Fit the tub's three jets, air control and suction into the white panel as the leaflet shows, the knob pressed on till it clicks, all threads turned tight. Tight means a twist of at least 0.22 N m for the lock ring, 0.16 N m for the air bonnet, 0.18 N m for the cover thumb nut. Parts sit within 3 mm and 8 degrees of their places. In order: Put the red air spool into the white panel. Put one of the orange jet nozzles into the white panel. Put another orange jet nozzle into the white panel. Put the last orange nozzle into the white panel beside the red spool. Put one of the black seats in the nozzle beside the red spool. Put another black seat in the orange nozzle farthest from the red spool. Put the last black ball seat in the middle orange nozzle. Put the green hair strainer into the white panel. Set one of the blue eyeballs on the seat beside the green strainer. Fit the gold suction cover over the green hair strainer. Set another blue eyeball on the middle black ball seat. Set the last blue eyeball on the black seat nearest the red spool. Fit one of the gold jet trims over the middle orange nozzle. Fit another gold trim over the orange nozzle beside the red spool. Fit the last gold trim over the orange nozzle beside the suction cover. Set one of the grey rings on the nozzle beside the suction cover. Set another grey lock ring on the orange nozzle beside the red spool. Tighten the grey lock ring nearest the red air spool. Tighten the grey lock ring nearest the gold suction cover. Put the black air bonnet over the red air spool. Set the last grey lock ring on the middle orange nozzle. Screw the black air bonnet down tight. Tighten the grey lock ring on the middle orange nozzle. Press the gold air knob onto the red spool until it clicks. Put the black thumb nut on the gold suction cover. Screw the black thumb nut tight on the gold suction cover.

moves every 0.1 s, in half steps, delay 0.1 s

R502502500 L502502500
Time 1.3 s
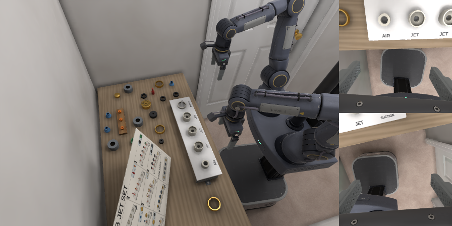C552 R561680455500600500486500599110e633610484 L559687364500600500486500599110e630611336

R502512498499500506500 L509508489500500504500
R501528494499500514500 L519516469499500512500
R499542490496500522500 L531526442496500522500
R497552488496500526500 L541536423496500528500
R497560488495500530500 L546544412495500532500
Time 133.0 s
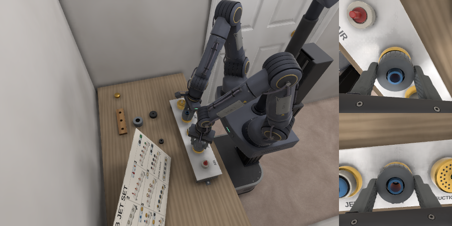C552 R526728421483598495474501597060e563611466 L538728375500600499412500547056e589611374

L506506501500620500500
L506506501500620498500
L506506501500618498500
L506506501500618500500
L506506499500620500500
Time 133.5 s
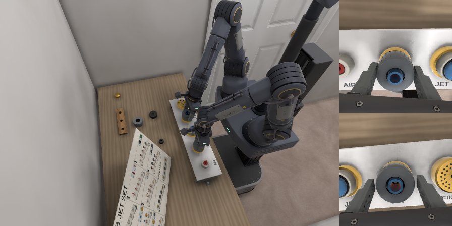C552 R526728421484599495474501597066e563611466 L538728375499600500494500600056e589612364

L506506499500618498500
L506506499500620500500
L506506499500616500500
L506506499498620500500
L507506497498616500500
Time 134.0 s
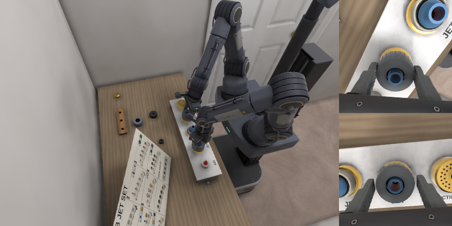C552 R526728421484599495474501597066e563611466 L538728375499600500584500555056e589614356

L505506497500618500500
L505506497498620500500
L505506497498618500500
R502502498 L505506497500616500500
L504506499500618500500
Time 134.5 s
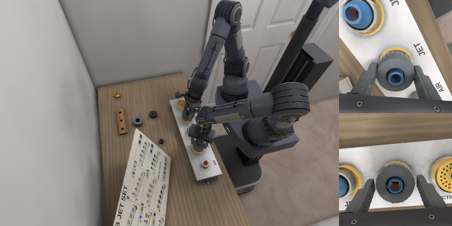C552 R526728421484599495474501597066e563611466 L538728375500600501590500456056e589616349

L504506499500618500500
R502502500 L502506498500620500500
L502506498500618500500
L502506498500612500500
L502506498500574500500
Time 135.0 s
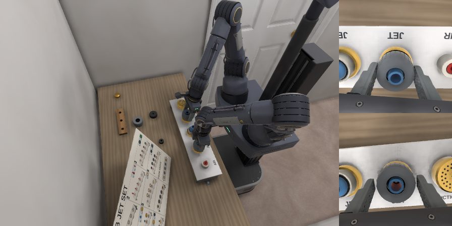C552 R526728421484599495474501597066e563611466 L538728375500600500507500400056e588620342

L502504500500536500511
L502504500500514500500
L502504500500508502500e503496505
L502504500e503496507
L502502502500502500500
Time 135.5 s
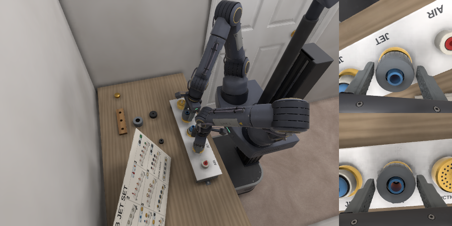C552 R526728421484599495474501597066e563611466 L538729375501600500472500404067e588621341

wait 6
R502502502 L502502502
hold
hold
hold
L502500502500454500500
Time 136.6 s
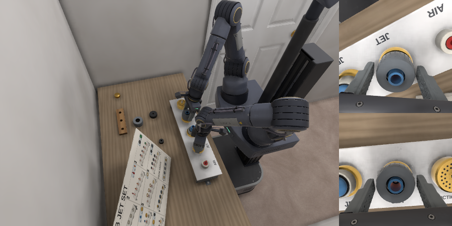C552 R526728421484599495474501597066e563611466 L538729375500600500471500404067e587621341

L502500502500408500500
L502500502500384500500
L502502500500382500500
L502502500498384500500
L502502502498382500500
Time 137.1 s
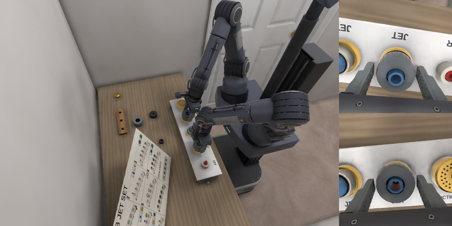C552 R526728421484599495474501597066e563611466 L538729375500600501531500405067e588618345

L500500502500382500500
R502502502500494500500 L502500500500384500500
R502502500502460498500 L502502500500382500500
R502502502503422495500 L502502502498382500500
R500502502505402495500 L502502500498386500500
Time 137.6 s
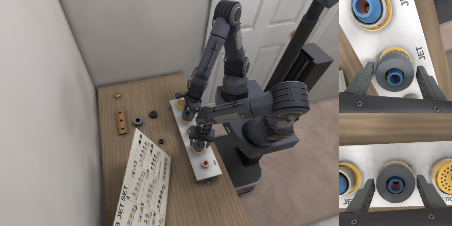C552 R526728421485599494464500593066e562611468 L538729375500600501600500491067e588616352

R502502502505396495500 L500500502500382500500
R502502500505394497500 L502500500500380500500
R502502500507396497500 L502500500500382500500
R502502500507396497500 L502502500500382500500
R502500500506396499500 L502502500500382500500e503490537
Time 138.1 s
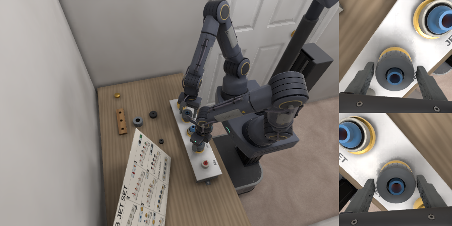C552 R526728421496599490408500539066e552616477 L538729375500600500567500574067e589613358

R502502500506394501500 L502502500500382500500
R502502500507396504500 L502502502500384500500
R502502500507396504500 L502502500500382500500
R500502500505396505500 L502502500500382500500
R502502500503396505500 L502500500500382500500
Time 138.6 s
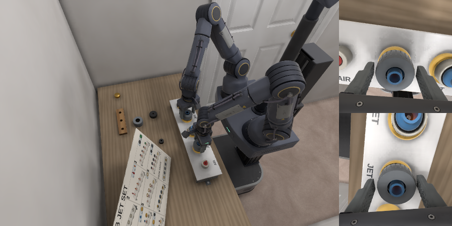C552 R526728421502600497418500442066e545621480 L538729375500600500460500592067e589611367

R502502500503398505500 L502500500500384500500
R502502500501396504500 L502502500500382500500
R502502500500398502500 L502502500500384500500
R502502502500396500500 L502502500500384500500
R502502500500396500500e479524522 L502500500500384500500
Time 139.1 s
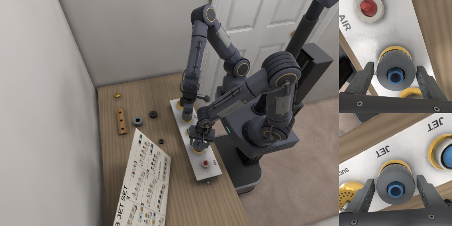C552 R526728421500600500497500400066e540625483 L538729375500600500401500511067e589611378

R502502500500398500500 L502502500500384500500
R502500500500396500500 L502502500500382500500
R502500500500398500500 L502502500500386500500
R502502500500402502460 L502500500500382500500
R502502500500438500460 L502502500500384500500
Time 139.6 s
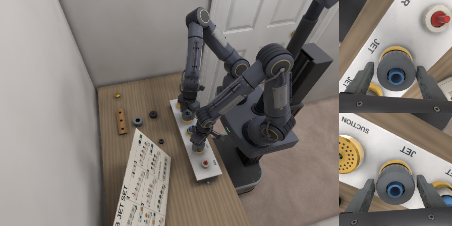C552 R526728421500600501578500438066e535631488 L538729375500600500441500420067e588612391

R502502498500476500460 L502502500500392500460
L502502500500426500460
L502502500500464500460
R504502501500500500490 L502502498500490500500
R504502501500500500490
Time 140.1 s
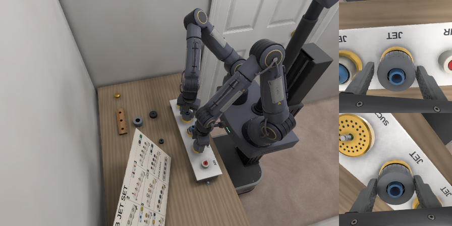C552 R526728421500600500592500461056e533632489 L538728376500600500512500401067e587615402

R504502501500500500490 L502500500500500500460
L502500502500500500490
L502500502500500500490
L502500502500502500490
hold
hold
L502500502500500500500
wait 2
L502502502500546500500
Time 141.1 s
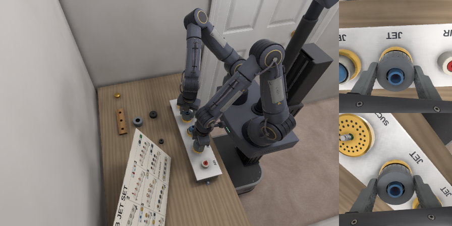C552 R526728421500600500592500461056e533632489 L538728375500600500513500401056e587615402

R504504501500508500500 L502502502500592500500
R504506501500546500500 L502502502500618500500
R504506501500590500500 L502502502500620500500
R502506500500614500500 L502502502500620500500
R502506500500620500500 L502502502500620500500
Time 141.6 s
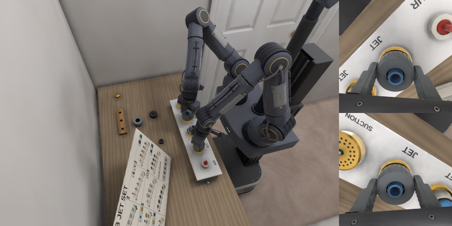C552 R526728421500600500569500428056e535630488 L538729375500600500436500423056e588612392

R502506500500618500500 L504502503500618500500
R502506500500618500500 L504502503500618500500
R502506502500618500500 L503502505500620500500
R502506502500618500500 L503502505500620500500
R502506502500620500500 L503502505500620500500
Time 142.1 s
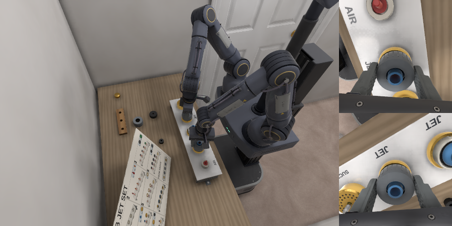C552 R526728421500600500473500404056e541624482 L538729375500600500401500516056e588611379

R502506502500618500500 L504502503500618500500
R502504502500622500500 L505500503500620500500
R503504505500620500500 L505500503500620500500
R503504505500618500500 L505500503500618500500
R503504505500618500500 L505500503500620500500
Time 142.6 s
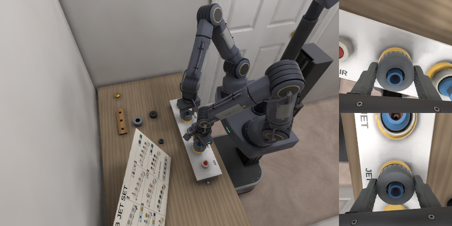C552 R526728421500600500403500475056e547620477 L538729375500600500464500593056e589612368

R503504505500618500500 L505500503500618498500
R503504505500620500500 L505500503500620500500
R505504505500620500500 L506500501500620500500
R505504505500620500500 L506500501500620498500
R505504503500618500500 L506500501500618500500
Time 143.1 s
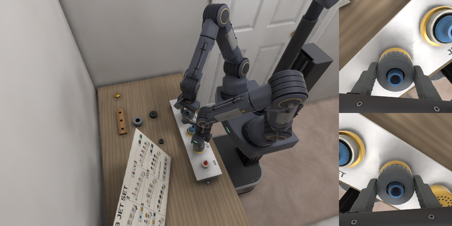C552 R526728421500600499429500571056e552616471 L538729375500600500562500578056e589613359

R505504503500618498500 L504500501500618500500
R505504503500620498500 L504500501500620500500
R507504504500620498500 L504500501500620500500
R507504504500620498500 L504500501500620500500
R506504501500618498500e519494475 L504500501500618500500
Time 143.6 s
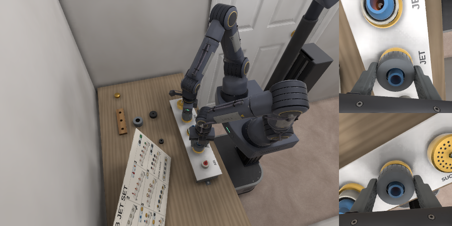C552 R525728421500600500515500599056e559614464 L538729375500600500600500496056e589616352

R506504501500616500500 L504500501500616500500
R506504501500618500500 L502500500500616500500
R506504501500618500500 L502500500500618500500
R506504501500618500500 L502500500500618500500
R506504499498618500500 L502500500500616500500
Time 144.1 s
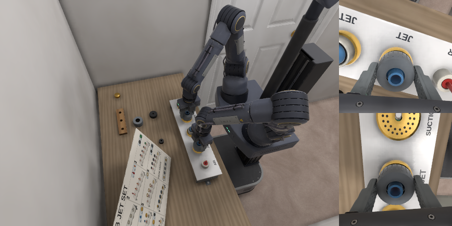C552 R526729421500600500596500528056e565612457 L538729375500600500538500407056e588619345

R504504499500620500500 L502500502500610500500
R504504499500618500500 L502500502500574500500
R504504501500612500500e537508450 L502500502500534500511
R504504501500574500500e534508456 L502500502500512500500
R502504500500534500510 L502500502500506500500
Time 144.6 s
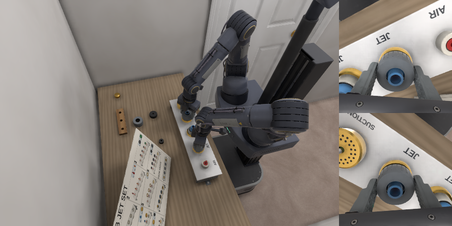C552 R526729421500600500575500434056e573613446 L538729375500600500473500404056e587621340

R502504500500512500500e514504482
R502504500500508500500
hold
Re507500497
hold
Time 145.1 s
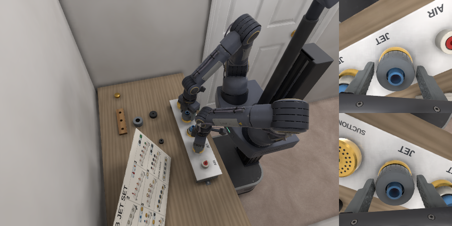C552 R526729421500600501568500427066e576614441 L538729375501600500471500404067e587621340

hold
hold
hold
R502502500498454500500 L502502502500454502500
R502502500498408500500 L502502502500408500500
R501502504500384500500 L502500502500384500500e506480532
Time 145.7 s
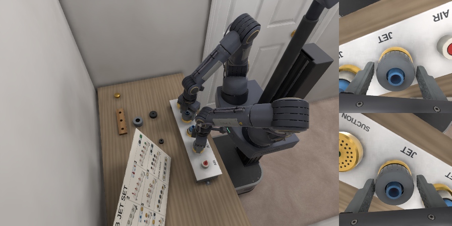C552 R526729421500600500582500442066e576614442 L538729375500600500491500400067e588621341

R502500502500384500500 L502500500500384500500
R502500500500384500500 L502500500498384500500
R502500500500382500500 L502502502500382500500
R502502502500382500500 L502502502500382500500
R502502502498382500500 L502502500500382500500
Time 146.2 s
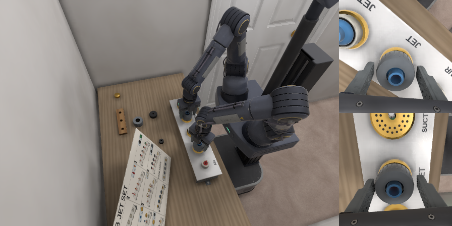C552 R526729421500600501591500541066e568613452 L538729375500600500581500442067e588617348

R502502502498384500500 L502502500498382500500
R502502500500386500500 L502500500498384500500
R502500500500382500500 L502500502500382500500
R502500500500382500500 L502502502500382500500
R502502502500384500500 L502502500500384500500
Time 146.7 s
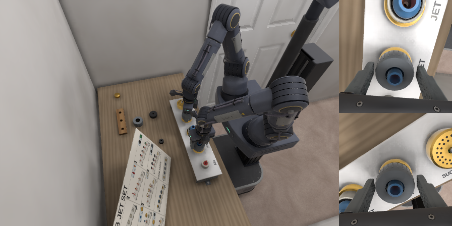C552 R526729421500600500510500600066e560613461 L538729375500600500591500541067e589615354

R502502500500382500500 L502502500500382500500
R502502500500382500500 L502500500500382500500
R500500500500384500500 L502502502500384500500
R502500502500386500500 L502502502500384500500
R502502502500382500500 L502502500500382500500
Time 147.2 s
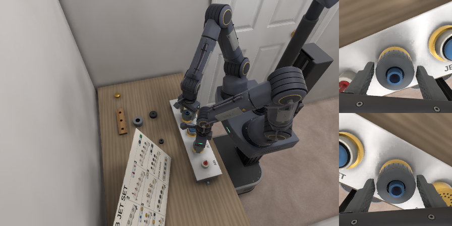C552 R526729421500600500419500558066e554615468 L538729375500600500510500600067e589613361

R502502500500384500500 L502502500500384500500
R502502500500384500500 L502502500500384500500e502494541
R502502500500384500500 L502502500500384500500
R502502500500382500500 L502500500500382500500
R502500500500384500500 L502502500500384500500
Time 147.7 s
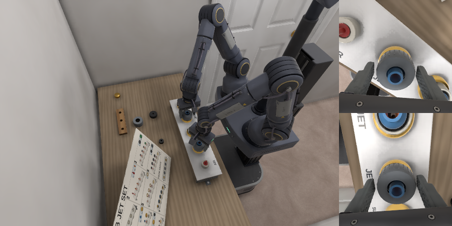C552 R526729421500600500408500460066e548618475 L538729375500600500419500559067e589611371

R502500500500384500500 L502502500500384500500
R502502500500382500500 L502502500500382500500
R502502500500382500500 L502500500500382500500
R502502500500382500500 L502502500500382500500
R502502500500382500500 L502502500500382500500
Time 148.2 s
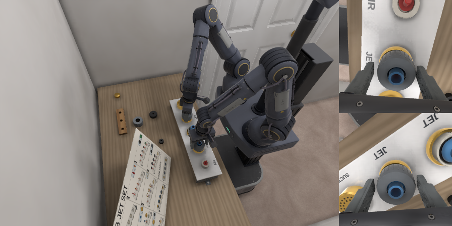C552 R526729421500600501488501401066e542623480 L538729375500600500408500460067e588611382

R502502500498382500500 L502502500500382500500
R502502500500382500500 L500502500500382500500
R502502500500384500500 L502502500500386500500
R502502500500390500460 L502502500498392500460
R502502500500426500460 L502502500498426500460
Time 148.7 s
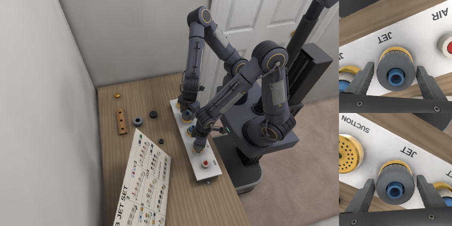C552 R526729421500600500579500439066e537628486 L538729375500600500488500401067e587614397

R502500500500464500460 L502502500500464500460
R502500498500490500460 L502502498500490500460
R502500498500498500490 L502500502500500500490
R502500498500500500490 L502502502502502500490
R502500498500500500490 L502502502500502500490
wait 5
R502500498500546500500 L504502503502548500500
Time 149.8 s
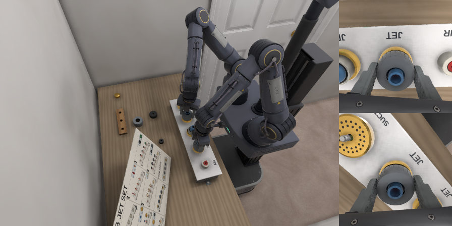C552 R526729421500600500592500461056e535630487 L538729375500600500513500401056e586616403

R502502498500592500500 L504502503500594500500
R502502498500616500500 L504502503502616500500
R502502498500620500500 L504502503502620500500
R500502500500618500500 L504502503500620500500
R500500500500616500500 L504502503500620500500
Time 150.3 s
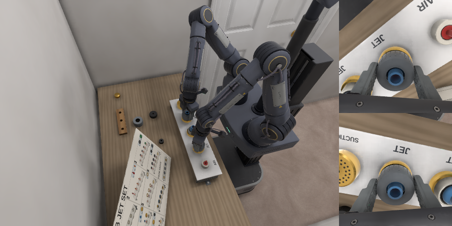C552 R526729421500600500544500410056e539626484 L538729375500600500445499416056e587612392

R500500500500620500500 L504502503500622498500
R500500502500618502500 L504502503500620498500
R500500502500620500500 L504502503500622498500
R501500504500616500500 L504502503500618498500
R501500504500618500500 L504502503500620498500
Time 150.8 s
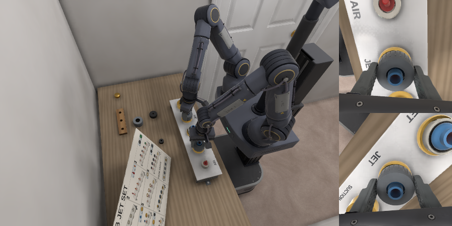C552 R526729421501600500445500417056e544621478 L538729375499600499400499505056e588611379

R501500504500616500500 L504502503500618498500
R503500505502616500500 L504502503500620498500
R503500505502618500500 L504502503500620498500
R503500507502616500500 L504500503500618498500
R505500507502618500500 L504500503498618498500
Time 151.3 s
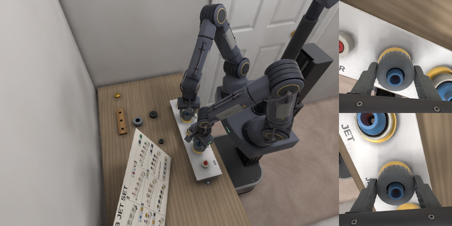C552 R526729420500600500400500506056e550617473 L538729375499600500454499589056e589611367

R505500505502614500500 L504500503498616500500
R507500506500616500500 L504500503498618500500
R507500506500616498500 L504500501498618500500
R507500506500616498500 L504500501498616500500
R507500504500618498500 L504500501498618500500
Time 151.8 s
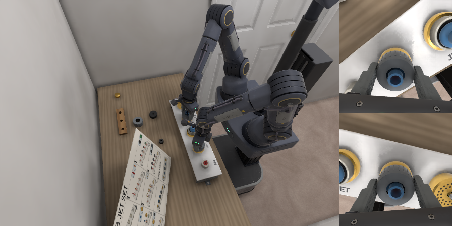C552 R525729421499600500454500589056e556614466 L538729375500600501554500584056e589613359

R507500504500616498500 L504500501498616500500
R508500502500616498500 L504500501500618500500
R508500502500618498500 L504500501500620502500
R508500502498616498500 L504500501500616502500
R508500500498618498500 L504500501500620502500
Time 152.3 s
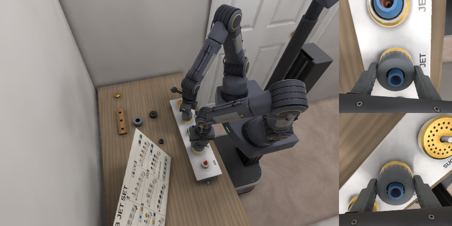C552 R525729421499600500553500585056e563613458 L538729375500600500600500497056e588616351

R506500499500616500500 L504500501500616502500
R506500499500616500500 L504500501500616502500
R506500499500618500500 L502500502500618502500
R504500499500616500500 L502500502500620500500
R504500499500616500500 L502500502500624500500
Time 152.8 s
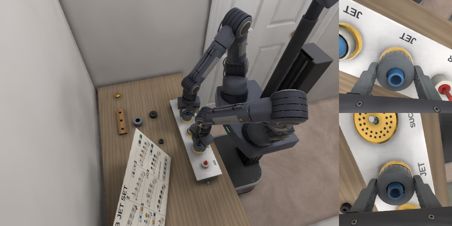C552 R526729421500600500600500496056e570613449 L538729375500600500550500413056e588619345

R504500499500608500500 L500502500502616500490
R502500498500576500500 L500502502500580500490
R502500498500534500510 L500500502500542500509
R502500498500510500500 L500500502500518500500
R502500498500506500500 L500500502500512500500
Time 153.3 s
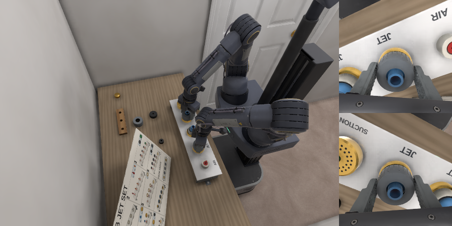C552 R526729421500600500570500429056e576614441 L538729375500600500476500403056e587621340

hold
hold
R502502502500500500500e505500497
Re505500497
hold
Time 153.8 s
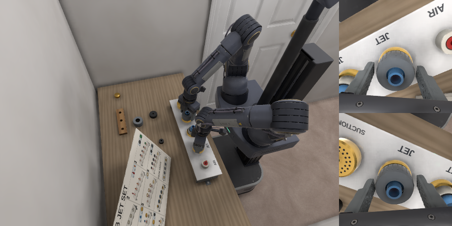C552 R526729421500600500568500427066e577615440 L538729375500600500471500404066e587622340

hold
R502502502500454500500 L502480502500470500500
R502502502500406500500 L506460501500436500500
R502500502500386500500 L515450497498414500500
R502500502500384500500 L531452490498404498500
